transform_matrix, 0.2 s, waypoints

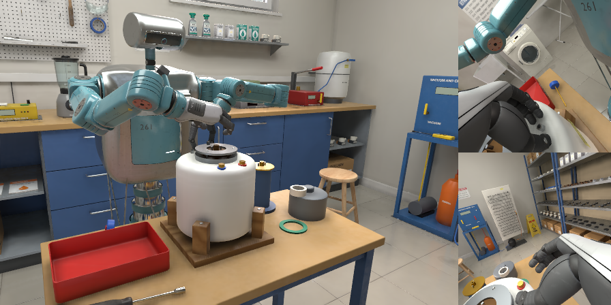R 598 2 1090, -58 58 -57, 71 71 0, 44, tips 15 17 124, 21 76 126, 4 77 126. L 386 74 981, 0 0 -100, -3 100 0, 26, tips 15 -25 125, 24 -66 125, 6 -66 125. Base. Camera 1331 -402 1243, -82 51 -26, 52 86 3
right matrix: -0.402 0.708 -0.580 0.598 0.407 0.706 0.580 0.002 0.820 -0.003 -0.572 1.090; gripper: 0.044; thumb: 0.015 0.017 0.124; index: 0.021 0.076 0.126; middle: 0.004 0.077 0.126
left matrix: -0.999 -0.034 -0.003 0.386 -0.034 0.999 -0.002 0.074 0.003 -0.002 -1.000 0.981; gripper: 0.026; thumb: 0.015 -0.025 0.125; index: 0.024 -0.066 0.125; middle: 0.006 -0.066 0.125
base: 0.000 0.000 0.000

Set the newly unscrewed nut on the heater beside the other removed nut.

right matrix: -0.402 0.711 -0.576 0.597 0.411 0.703 0.581 0.001 0.818 -0.003 -0.575 1.089
left matrix: -1.000 -0.025 -0.003 0.386 -0.025 1.000 0.003 0.074 0.003 0.003 -1.000 0.993; gripper: 0.027; thumb: 0.015 -0.026 0.124
base: 0.000 0.000 -0.001
